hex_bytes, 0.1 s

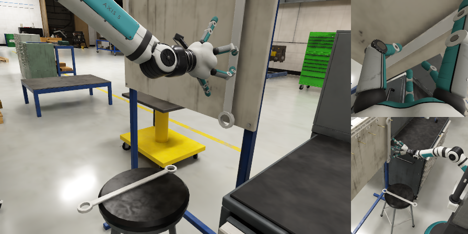R 148 62 721, 74 2 67, 67 0 -74, 64, tips 0 -40 147, 113 -37 129, 23 32 147, -24 33 146, -111 -36 131. Camera 1212, 1 33 94, 100 -4 0

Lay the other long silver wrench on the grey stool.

8087FE826800812805982800800800800800800800800800800800800800800800
